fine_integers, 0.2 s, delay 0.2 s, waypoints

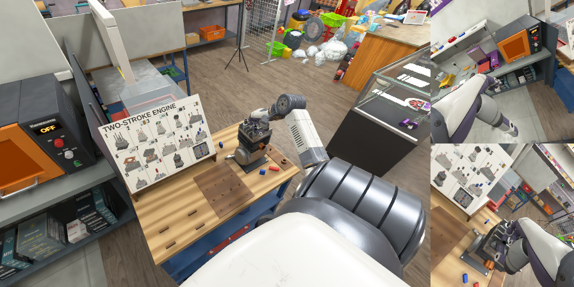R 420 -606 242, 0 0 -100, 99 -11 0, 1, tips 20 36 106, 18 59 108, 7 44 68, -10 40 60, -21 40 55. L 394 465 516, 0 -17 -99, -100 -1 0, 96, tips 15 12 123, 21 -106 124, 4 -106 125, -13 -107 122, -28 -104 102. Base. Head -44 47. Camera 106 -57 818, 49 -47 -73, -70 -72 0
42000,-60591,24189,23333,20992,-26,69,1986,3560,10645,1821,5860,10809,662,4400,6789,-968,3990,6043,-2095,3989,5481,39426,46529,51561,21381,-21259,1876,9600,1502,1197,12309,2112,-10565,12424,400,-10618,12530,-1256,-10691,12154,-2816,-10436,10223,0,0,0,-7696,8190

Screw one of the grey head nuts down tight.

41996,-60308,24189,30070,9003,3,0,2188,6471,8244,2620,2915,8270,660,4400,6536,-969,4040,5786,-2104,4081,5248,39482,46660,51365,21366,-21290,1839,9600,1501,1197,12309,2112,-10564,12424,400,-10618,12530,-1257,-10691,12154,-2816,-10436,10223,0,11,3,-7617,8203
